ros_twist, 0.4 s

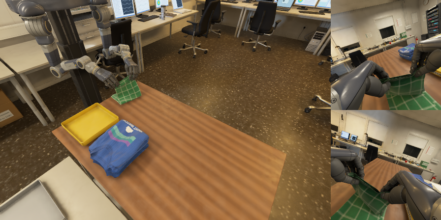R 495 -43 923, 41 36 -84, 91 -8 41, 0, tips 15 39 126, 22 50 126, 4 50 126, -12 45 121, -28 49 109. L 506 57 924, 34 -43 -84, -91 8 -41, 0, tips 16 -42 122, 22 -56 125, 4 -56 124, -13 -52 122, -28 -54 109. Base. Camera 1293 -529 1514, -46 57 -68, 77 64 1

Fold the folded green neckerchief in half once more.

right_twist: {linear: {x: -0.037, y: 0.004, z: -0.031}, angular: {x: -0.01, y: -0.12, z: -0.02}}
right_gripper: {position: 0.000}
right_thumb: {thumb_x: 0.000, thumb_y: 0.000, thumb_z: 0.000}
right_index: {index_x: 0.000, index_y: 0.000, index_z: 0.000}
right_middle: {middle_x: 0.000, middle_y: 0.000, middle_z: 0.000}
right_ring: {ring_x: 0.000, ring_y: 0.000, ring_z: 0.000}
right_little: {little_x: 0.000, little_y: 0.000, little_z: 0.000}
left_twist: {linear: {x: -0.037, y: 0.005, z: -0.033}, angular: {x: -0.01, y: -0.12, z: 0.00}}
left_gripper: {position: 0.000}
left_thumb: {thumb_x: 0.000, thumb_y: 0.000, thumb_z: 0.000}
left_index: {index_x: 0.000, index_y: 0.000, index_z: 0.000}
left_middle: {middle_x: 0.000, middle_y: 0.000, middle_z: 0.000}
left_ring: {ring_x: 0.000, ring_y: 0.000, ring_z: 0.000}
left_little: {little_x: 0.000, little_y: 0.000, little_z: 0.000}
cmd_vel: {linear: {x: 0.000, y: 0.000}, angular: {z: 0.000}}
